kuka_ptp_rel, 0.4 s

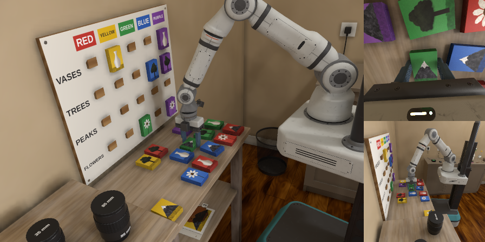R joints -32 47 106 0 27 112, 499 276 778, 0 0 -100, -98 -18 0, 55. Torso joints 500. Camera -200 1028 1436, 62 -63 -47, -74 -66 -9

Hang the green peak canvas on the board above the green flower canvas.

PTP_REL {A1 0.36, A2 -6.47, A3 5.07, A4 2.69, A5 -6.07, A6 -9.58}
GRIP(54.5)
